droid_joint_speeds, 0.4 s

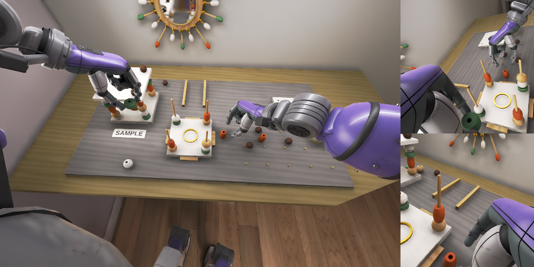R joints 93 40 -93 113 -129 41 -118, 441 26 66, -21 35 -92, 86 50 0, 19, tips 15 23 124, 15 71 125, 6 43 74, -10 40 66. L joints 73 108 -56 135 109 -41 -5, 335 278 202, -10 -18 -98, -85 52 0, 13, tips 15 -27 124, 15 -67 125, 7 -45 65, -10 -42 57. Torso joints 444. Base. Head 20 59. Camera 144 23 493, 48 18 -86, 34 -94 0

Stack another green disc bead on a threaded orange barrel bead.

[0.00, 0.00, 0.00, 0.00, 0.00, 0.00, 0.00, 0.80, 0.000, 0.000, 0.000, 0.000, 0.000, 0.000, 0.000, 0.000, 0.000, 0.000, 0.000, 0.000, -0.03, -0.54, 0.21, -0.07, -0.05, -0.42, -0.23, 1.00, 0.000, 0.000, 0.000, 0.000, 0.000, 0.000, 0.000, 0.000, 0.000, 0.000, 0.000, 0.000, 0.000, 0.000, 0.000, 0.000, 0.00, 0.00]
